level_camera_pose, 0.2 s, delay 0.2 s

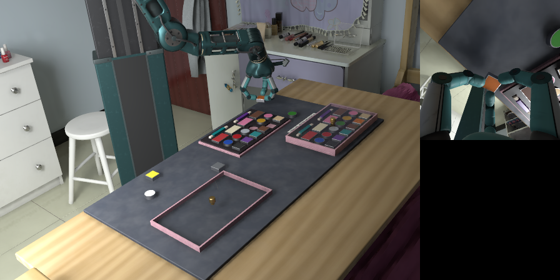R 114 690 1553, 0 100 0, -36 0 -93, 29, tips 0 -19 133, 22 12 137, -22 13 137. Base. Camera 730, -5 47 88, 100 10 0
R529673638500600500464500407029t500500500i500500500m500500500 B500500500

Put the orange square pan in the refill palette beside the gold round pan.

R530669628500600500457500410015i491495494m509495494
